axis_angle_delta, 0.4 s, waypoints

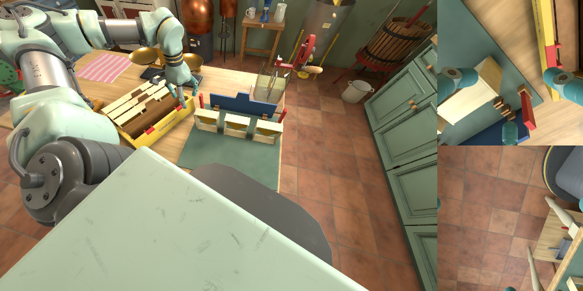R 291 -460 1137, 0 0 -100, 0 100 0, 142, tips 0 -82 147, 71 41 147, -71 41 147. L 412 416 980, -1 -1 -100, -17 98 -1, 74, tips 0 45 146, 38 -22 147, -40 -23 147. Base. Head 32 59. Camera 81 36 1402, 43 27 -86, 53 -85 0

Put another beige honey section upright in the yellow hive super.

right position: 0.0 0.0 0.0; rotation: 1.00 -0.02 0.10 0.1; thumb: 0.0 0.0 0.0; middle: 0.0 0.0 0.0
left position: 3.2 -7.7 -1.3; rotation: 0.02 -0.01 -1.00 20.0; gripper: 7.5; thumb: 0.0 0.0 0.0; index: 0.1 -0.1 0.0; middle: 0.0 0.0 0.0
base: 0.0 0.0 0.0
head: -0.1 0.0
